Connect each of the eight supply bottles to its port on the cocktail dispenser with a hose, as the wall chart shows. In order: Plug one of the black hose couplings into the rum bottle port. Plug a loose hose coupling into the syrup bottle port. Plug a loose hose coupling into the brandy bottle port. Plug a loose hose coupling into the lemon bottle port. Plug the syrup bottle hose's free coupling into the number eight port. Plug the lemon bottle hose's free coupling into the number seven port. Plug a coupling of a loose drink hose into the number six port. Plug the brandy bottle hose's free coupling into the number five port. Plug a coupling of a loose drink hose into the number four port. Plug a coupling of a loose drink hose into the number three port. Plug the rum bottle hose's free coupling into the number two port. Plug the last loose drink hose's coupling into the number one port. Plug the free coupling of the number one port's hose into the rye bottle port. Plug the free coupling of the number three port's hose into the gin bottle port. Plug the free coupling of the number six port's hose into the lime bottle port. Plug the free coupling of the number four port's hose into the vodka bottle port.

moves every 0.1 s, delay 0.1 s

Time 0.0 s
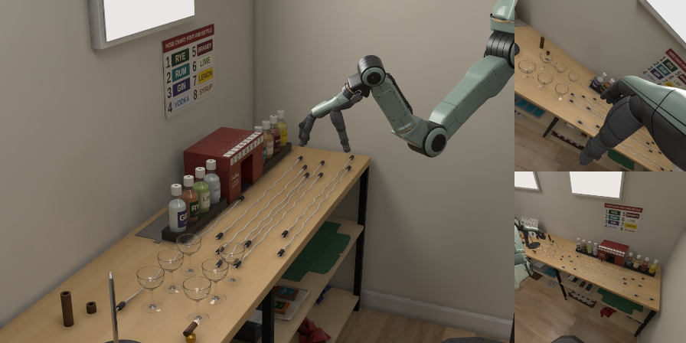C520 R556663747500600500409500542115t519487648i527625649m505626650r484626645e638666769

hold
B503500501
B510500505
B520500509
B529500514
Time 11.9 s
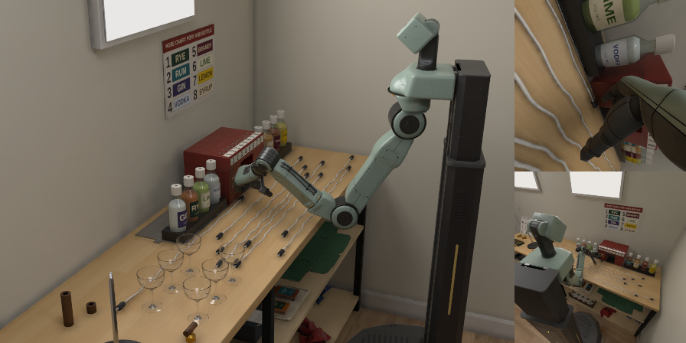C520 R503759878530576557408506540076t520492649i520620650m508552589r486548580e586759832

R499514500
R501513499
R503510498
R507508497
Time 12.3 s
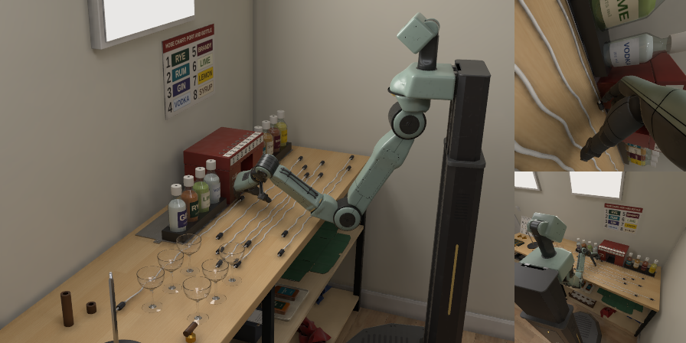C520 R503765878529577557408505540076t520492649i520620650m508552589r486548580e589760832

R512505495
R516502494
R518501493
R519501492
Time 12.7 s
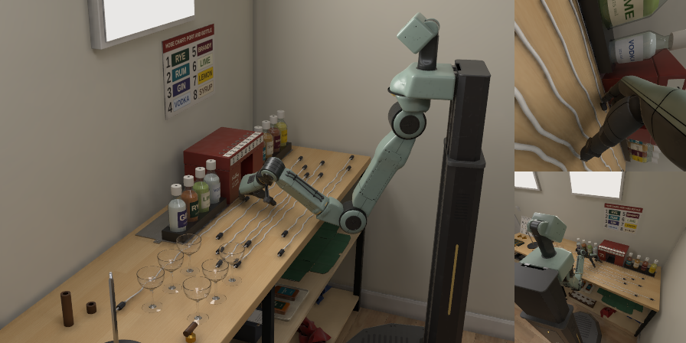C520 R509766876528577558408504539076t520492649i519621650m508552589r486548580e593762831

R519501492
R518499492
R513494495
R507488497
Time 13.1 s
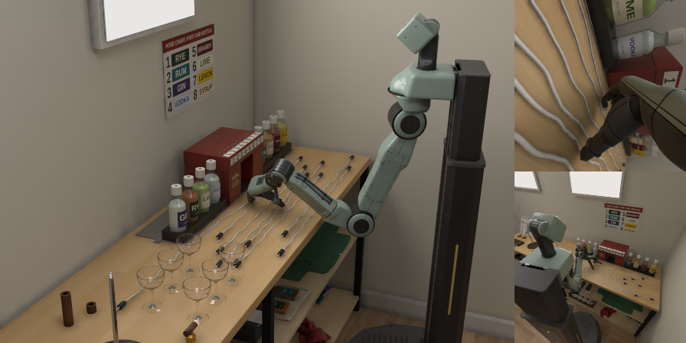C520 R517765872528577558408504539076t520492649i520621650m508552589r486548580e600765830

R502484499
R499483500
R498489501
R499496500
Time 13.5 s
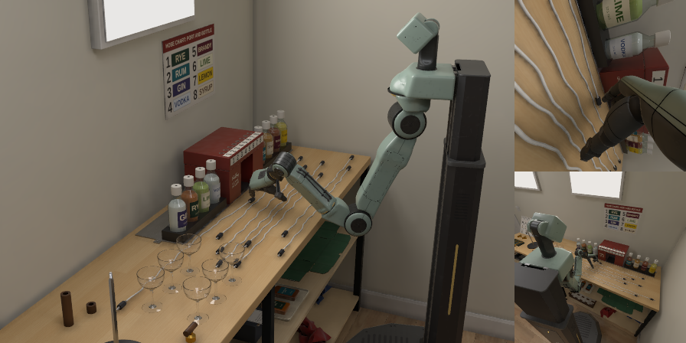C520 R517759872529577558408505539076t520492649i520621650m508552589r486548580e597764830

hold
R500500500
R499500502t500501500i500497500
R494500508500500499500t500504500i500494500
R488501514t500508500i500494500
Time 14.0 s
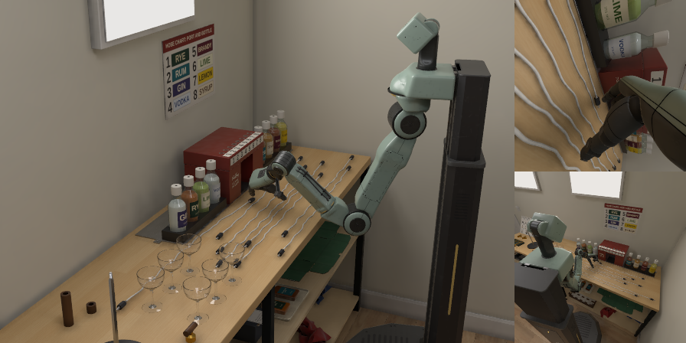C520 R517758872529577557408505540075t520492649i520619650m508552589r486548580e596764830

R484502518499500499500t500504500i500495500
R485502518t500503499i500496500
R489504514500500500500t500503499
R493508508500500500500t500508501i500491501m500500499r500500498
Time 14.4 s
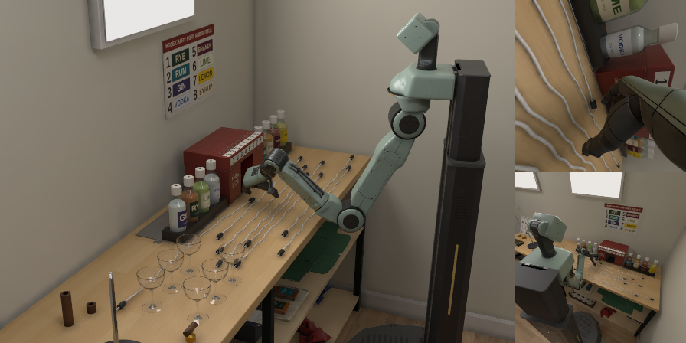C520 R511759879531577557409507540065t520499649i520612650m508552589r486548580e591761833

R497510503t500502500i500499500m500500501r500500499
R500510500i500501500m500500501
R503509498r500500501
R507507496
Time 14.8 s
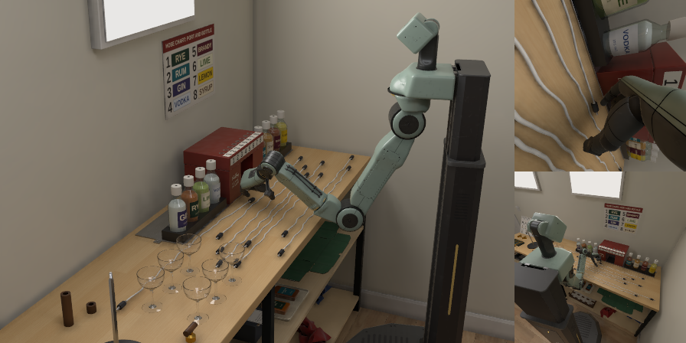C520 R509763881531576557409507540059t520503649i520609650m508552590r486548579e592762834

R511504493
R514500492
R511494493
R506487496
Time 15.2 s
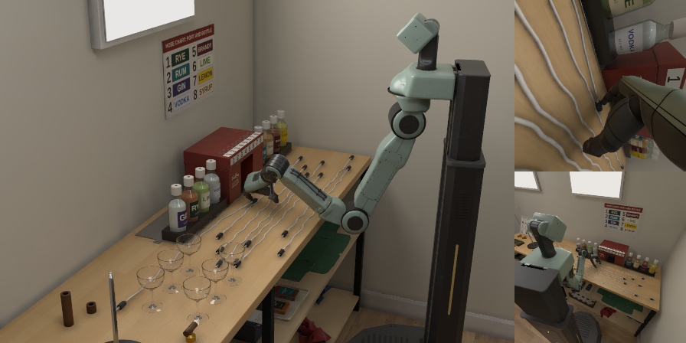C520 R514765879530577557408507540061t520502649i520611650m508552590r486548580e596764832

R501483499
R498483501
R498489501
hold
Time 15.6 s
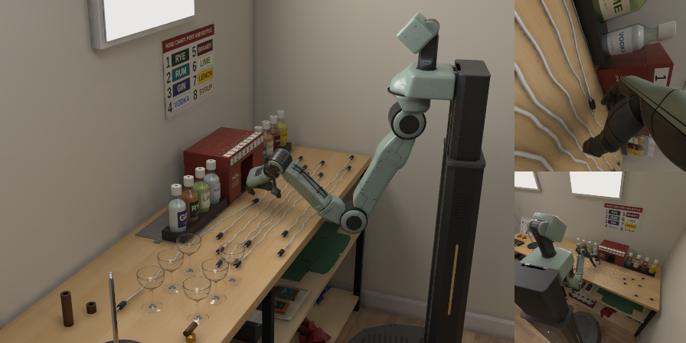C520 R515758878530577557408507540061t520502649i520610650m508552590r486548580e593762832

hold
hold
R505501510
R509503520
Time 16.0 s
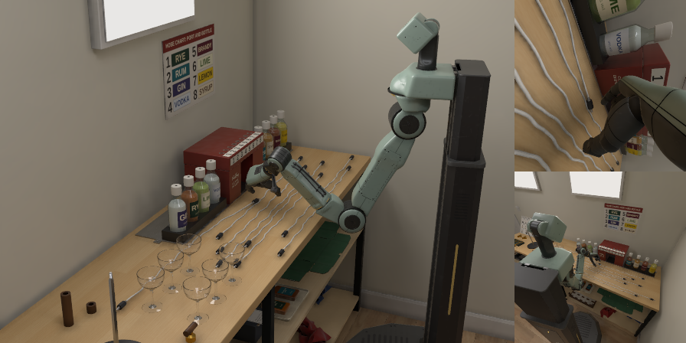C520 R515757878531577557408507540061t520502649i520610650m508552590r486548580e593762832

R511504524
R511504522
R508507515
R504510508
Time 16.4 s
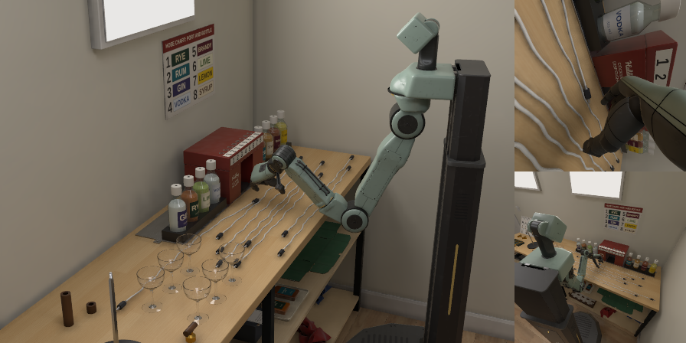C520 R520759888531577556409507540061t520502649i520610650m508552590r486548580e596764836

R502512503
R502513500
R505511497
R509507493
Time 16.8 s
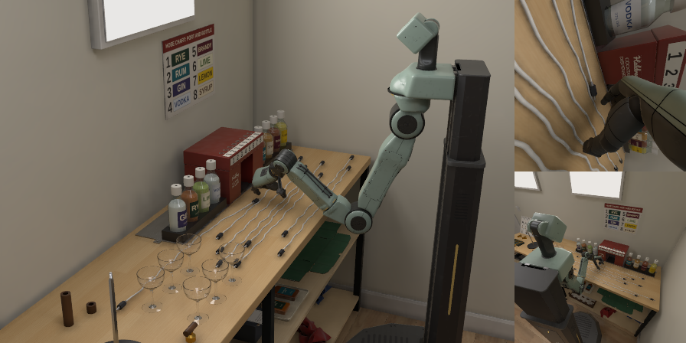C520 R521765889531577557409507540061t520502649i520610650m508552590r486548580e600765836

R514503490
R516501488
R517500487
R518500487
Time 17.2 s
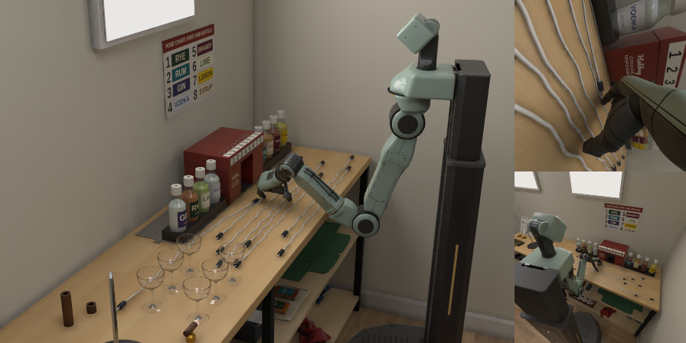C520 R527766884530577557408507540061t520502649i520610650m508552590r486548580e606767834

R518500487
R517499488
R513495491
R508489494500500499500
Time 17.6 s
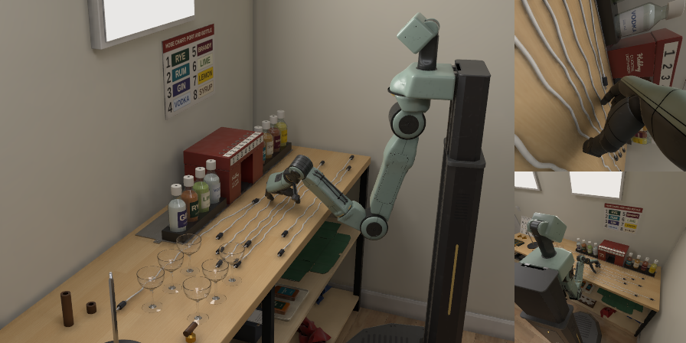C520 R535765879530577557408507539061t520502649i520610650m508552590r486548580e614769831

R503483498
R499482501
R498489501
R499496500
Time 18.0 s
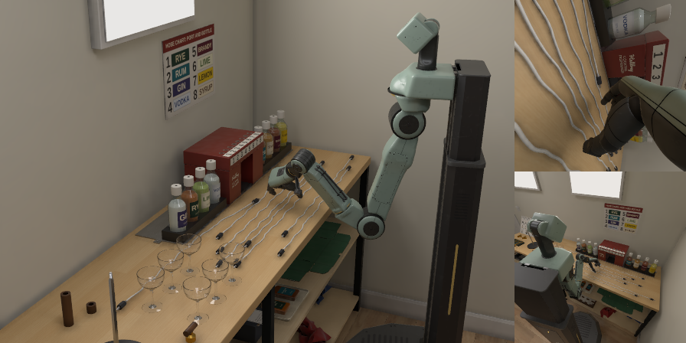C520 R535759878530576557408507539061t520502649i520610650m508552590r486548580e610768832

hold
hold
R492501507
R484502514
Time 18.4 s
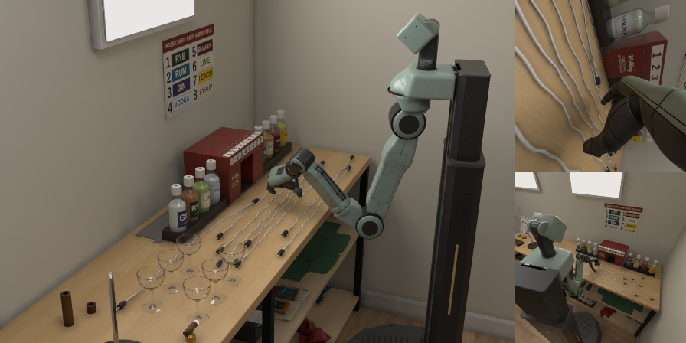C520 R535758878531576557408507539061t520502649i520610650m508552590r486548580e609768832

R480502517
R480503516
R480502515
R482503515
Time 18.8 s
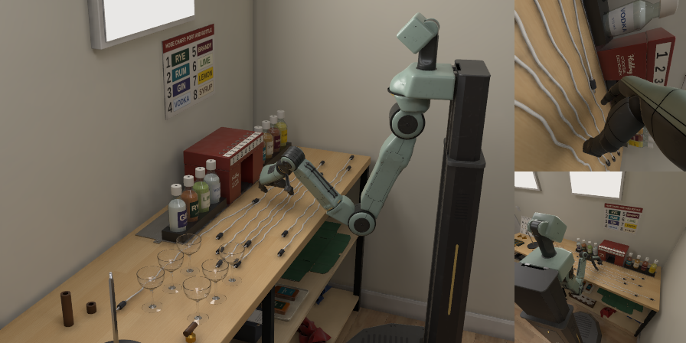C520 R525760886531576557409508540061t520502649i520610650m508552590r486548580e601765835

R486506512
R491509507
R496511503
R500512500
